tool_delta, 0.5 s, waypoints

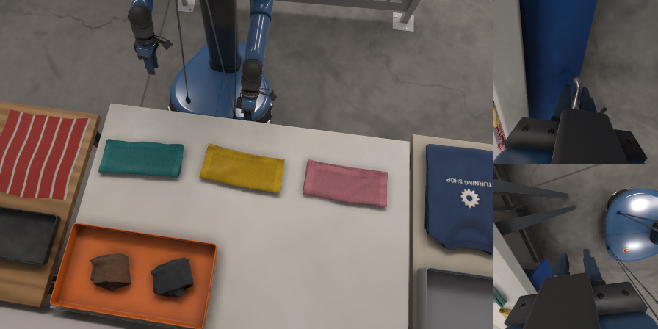R -382 1208 799, -4 96 -27, 14 27 95, 30. L -17 1297 586, -9 74 -66, 10 67 73, 21. Base. Camera 2039, -1 95 32, 100 1 0

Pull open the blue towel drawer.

R500500500 L500506495500500500479 B501500500
